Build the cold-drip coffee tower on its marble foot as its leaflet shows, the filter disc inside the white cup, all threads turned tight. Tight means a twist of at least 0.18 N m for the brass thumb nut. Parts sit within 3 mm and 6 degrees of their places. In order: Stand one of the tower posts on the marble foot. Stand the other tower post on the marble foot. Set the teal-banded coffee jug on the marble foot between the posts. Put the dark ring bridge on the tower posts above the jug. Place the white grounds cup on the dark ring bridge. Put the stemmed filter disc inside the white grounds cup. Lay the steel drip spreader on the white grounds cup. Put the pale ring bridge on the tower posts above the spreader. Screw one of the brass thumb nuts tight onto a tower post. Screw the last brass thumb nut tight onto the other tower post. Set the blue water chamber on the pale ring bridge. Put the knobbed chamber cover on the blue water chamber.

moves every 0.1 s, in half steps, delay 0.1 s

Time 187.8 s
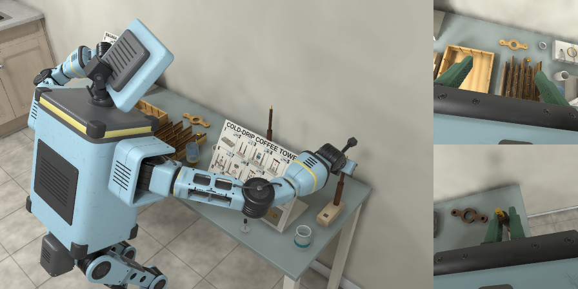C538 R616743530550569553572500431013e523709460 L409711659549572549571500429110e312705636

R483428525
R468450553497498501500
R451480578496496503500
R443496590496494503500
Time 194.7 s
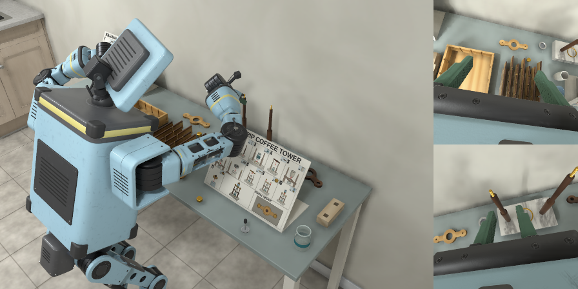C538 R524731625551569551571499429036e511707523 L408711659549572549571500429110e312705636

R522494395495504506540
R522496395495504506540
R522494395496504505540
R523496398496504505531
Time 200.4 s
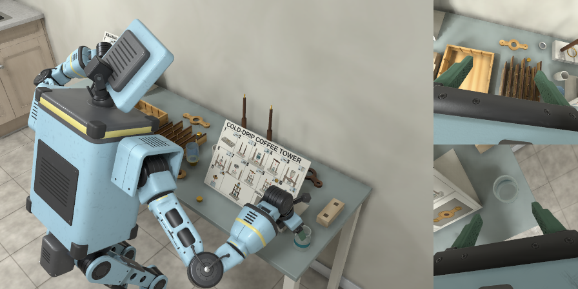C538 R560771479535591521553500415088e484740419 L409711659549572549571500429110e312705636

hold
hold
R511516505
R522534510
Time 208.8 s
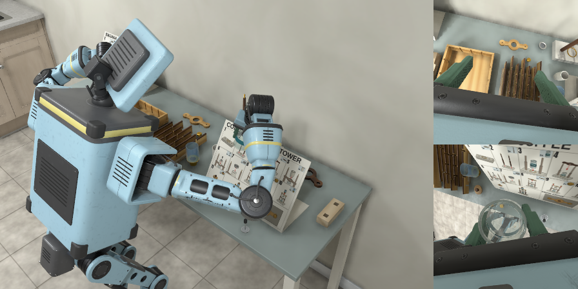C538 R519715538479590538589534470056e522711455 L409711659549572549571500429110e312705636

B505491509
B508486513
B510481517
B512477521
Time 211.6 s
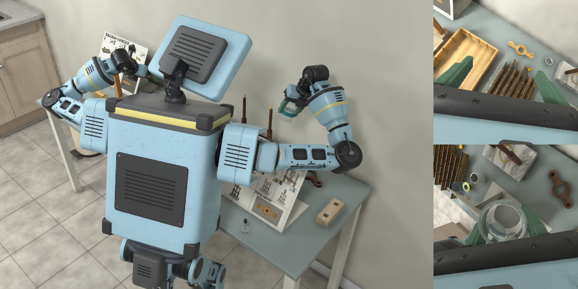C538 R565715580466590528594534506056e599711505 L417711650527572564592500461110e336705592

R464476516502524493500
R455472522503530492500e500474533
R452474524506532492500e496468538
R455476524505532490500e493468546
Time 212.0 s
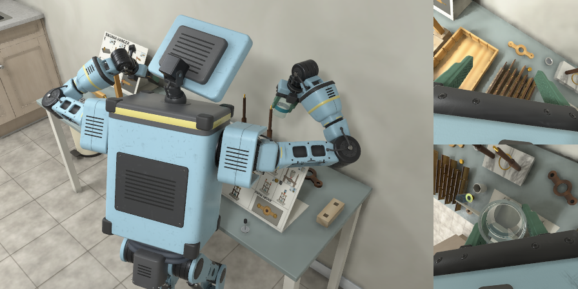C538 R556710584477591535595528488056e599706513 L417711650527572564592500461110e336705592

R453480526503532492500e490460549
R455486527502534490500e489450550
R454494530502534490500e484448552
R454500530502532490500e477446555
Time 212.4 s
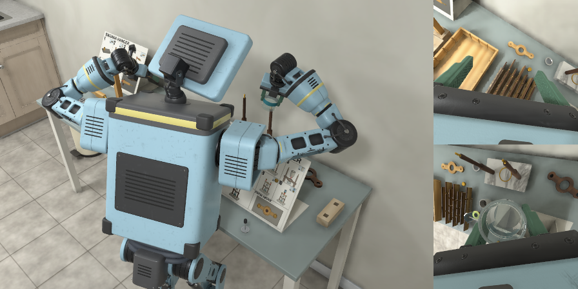C538 R546707590494591541591522465056e596697524 L417711650527572564592500461110e336705592

R456508534501532489500e474444555
R458524537499532487500e467452562
R461542543498532489500e461456562
R465560548496530490500e457480566
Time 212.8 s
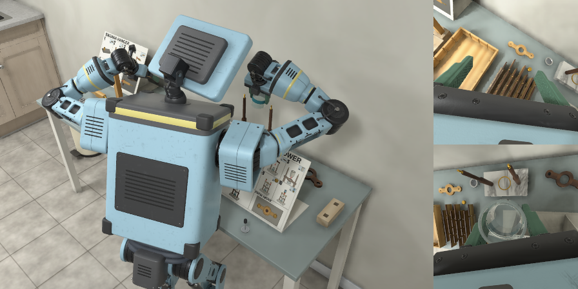C538 R537710598512591540581514444056e589686537 L417711650527572564592500461110e336705592

R473572548496524490500e457508563
R482584546498518491500
R490588543497512494500
R496594538496506496500
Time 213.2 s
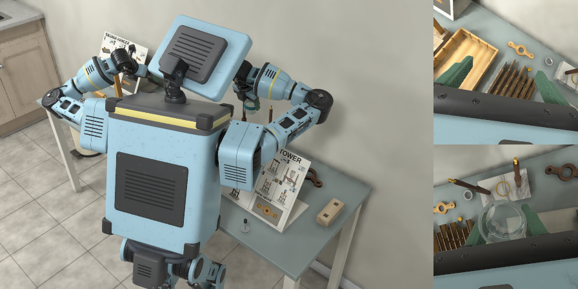C538 R532727609525590534571506430056e581690549 L417711650527572564592500461110e336705592

R502594536497504497500
R505594536499502499500
R508594533497500500500e488542511
R511596530496496498500e490540509
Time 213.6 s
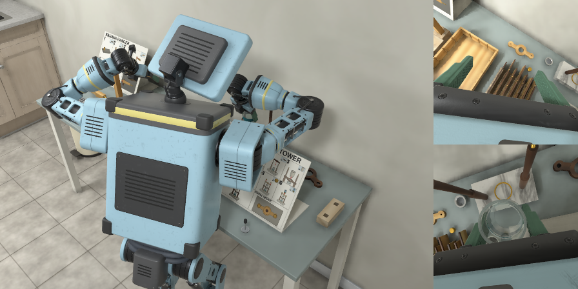C538 R532748617529591531569503428056e577700553 L417711650527572564592500461110e336705592

R515596529e490544507
R515594529497496500500
R514584525499494501500
R512572519499494501500
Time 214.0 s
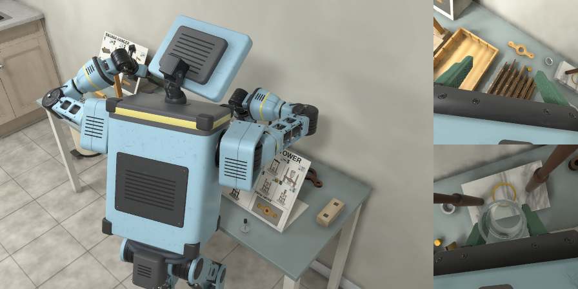C538 R535768623529591529571500429056e574710555 L417711650527572564592500461110e336705592

R511552515
R508532509500496500500
R503516503
hold
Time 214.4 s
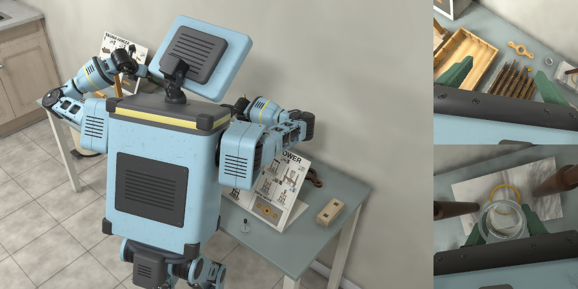C538 R538779626528591530573500432056e573714554 L417711650527572564592500461110e336705592

R500500500
hold
R503500503
R513500515
R523500525
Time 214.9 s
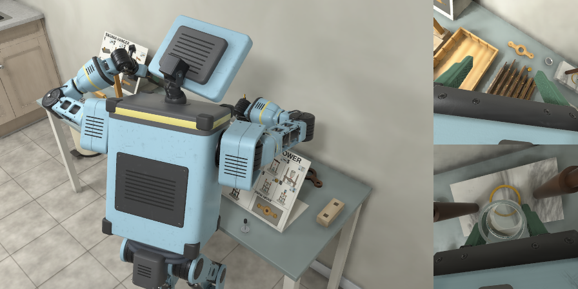C538 R539779627528591530573500432056e573714554 L417711650527572564592500461110e336705592

R523508525499500499500
R516518518
R507520507
R501516501
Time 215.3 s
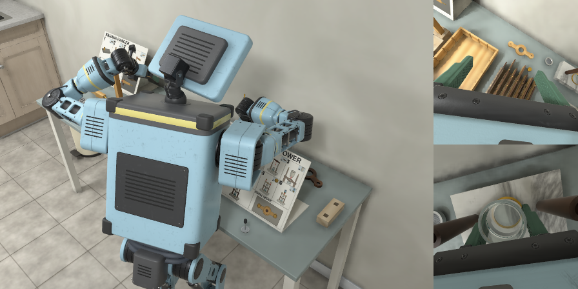C538 R542782631528591529573499432056e572715555 L417711650527572564592500461110e336705592

R500508500
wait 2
R500500500
R501502501
R501504501
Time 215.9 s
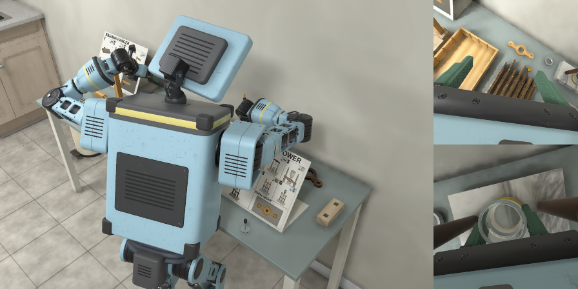C538 R542783631529591529573499432056e572716555 L417711650527572564592500461110e336705592

R500506500
R499508499
R499510499
R500508500
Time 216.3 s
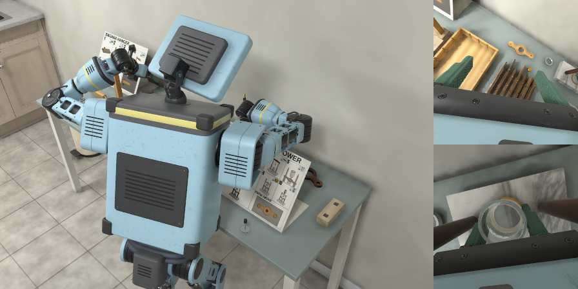C538 R543785631529591529573499432056e571717555 L417711650527572564592500461110e336705592

hold
R500500500
hold
hold
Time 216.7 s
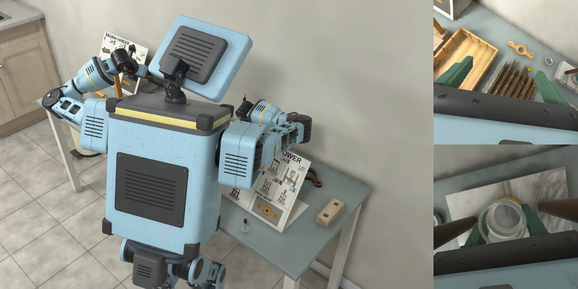C538 R542785631529591529573499432056e571717555 L417711650527572564592500461110e336705592

hold
hold
hold
R500500500500500500518
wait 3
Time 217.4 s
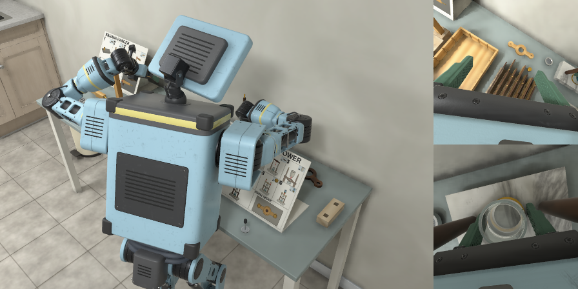C538 R542785631529591529573499432074e571717555 L417711650527572564592500461110e336705592

hold
R496486496
R489464488
R481438482
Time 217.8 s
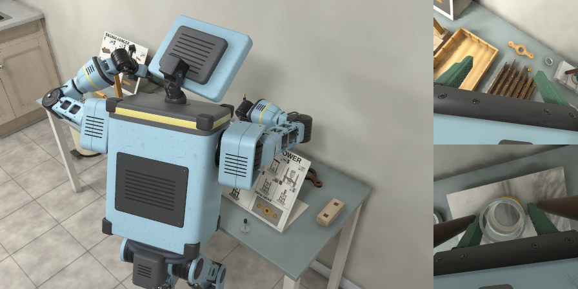C538 R541782630528591529573499432074e572715555 L417711650527572564592500461110e336705592

R477416477
R478406472501502499500
R479402470504506496500
R479400468506510492500e504450504
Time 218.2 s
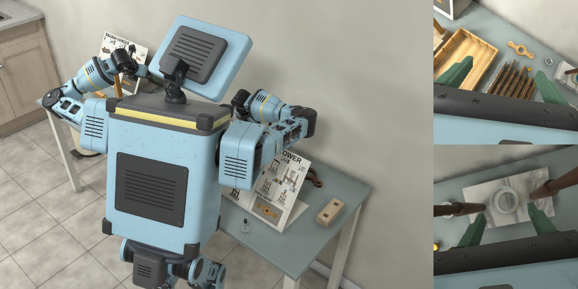C538 R536762625530590531572500430074e575707554 L417711650527572564592500461110e336705592

R478398469508512491460e498446510
R478400466508512491460e495448510
R478400463508512491460e490432509
R487402461509512489468e494406500
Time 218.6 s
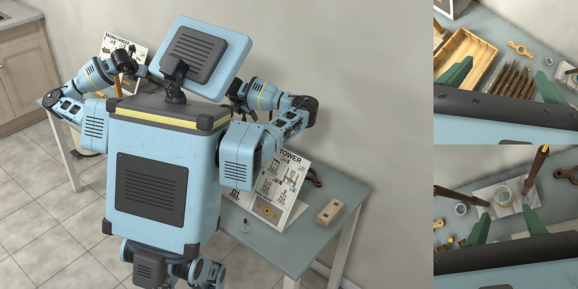C538 R531740617539586534566500425043e574694556 L417711650527572564592500461110e336705592

R498404453509512489500e494382487
R524424443505514490500e509390465
R553446439505516493500e525406440 Le501504501
R577480439503514497500e544444426
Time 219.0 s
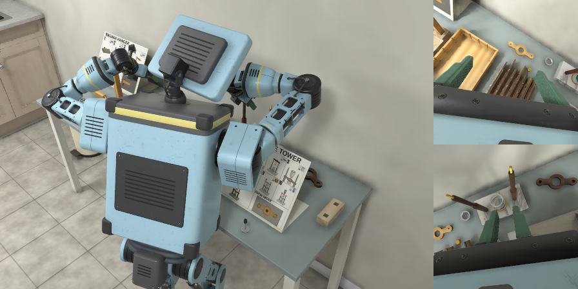C538 R536723605548581534558500418025e576671549 L416711650527572564592500461110e336706592

R588506445500510500500e560488420
R591532451497506503500
R589544458496502504500
R586548464495498507500
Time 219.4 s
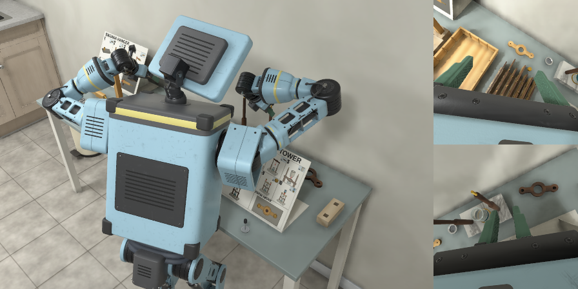C538 R555728595548582531554500416025e590674531 L417711650527572564592500461110e336706592

R581560465494492508500
R573568467491484511500
R567574473491478514500
R558578478489474515500
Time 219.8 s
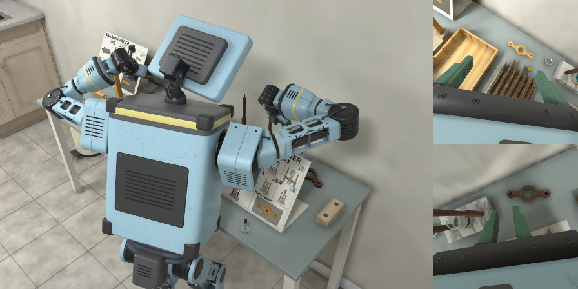C538 R572742587538587531563500422025e599685511 L417711650527572564592500461110e336706592

R545578481486472515500
R535574485485470513500
R532572488487468512500
R530576489487468512500
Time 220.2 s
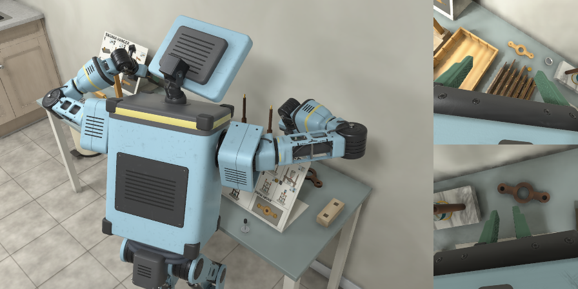C538 R581759584522593528579500438025e601693500 L417711650527572564592500461110e336706592

R529580490485468511500e500514497
R527578492485470508500e500510508
R523574496487476506500
R516562499491484505500
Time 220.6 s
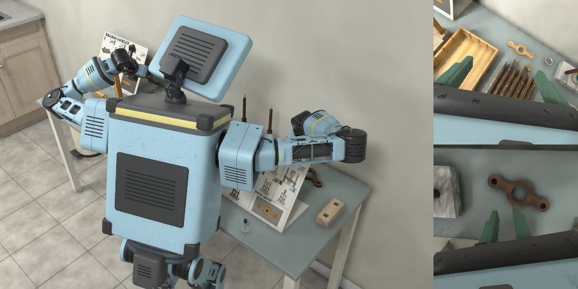C538 R587776582510597521590500457025e601696501 L417711650527572564592500461110e336706592

R510544502497490503500
R504522502
R501508501500500500500
hold
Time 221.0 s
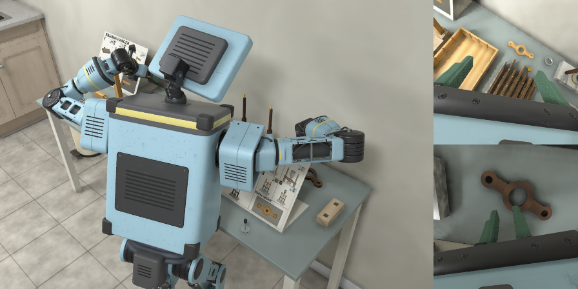C538 R588783582508598519592500461025e601698503 L417711650527572564592500461110e336706592

R500500500
hold
R501510501
R501528504
R502542509
